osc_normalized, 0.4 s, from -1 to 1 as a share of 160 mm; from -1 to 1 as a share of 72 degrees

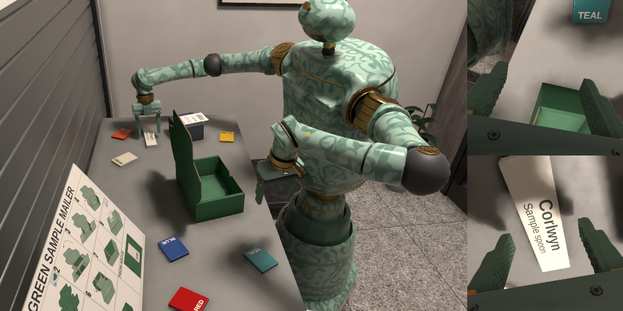R 563 -460 35, 1 21 -98, -99 11 1, 67. L 378 232 164, -1 -17 -99, 100 0 -1, 75. Base. Camera 820 909 790, -36 -76 -53, -92 40 5

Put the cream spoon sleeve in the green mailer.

[0.001, 0.006, -0.115, 0.000, 0.000, 0.000, -0.22, 0.000, 0.000, 0.000, 0.000, 0.000, 0.000, -0.36, 0.000, 0.000, 0.000]
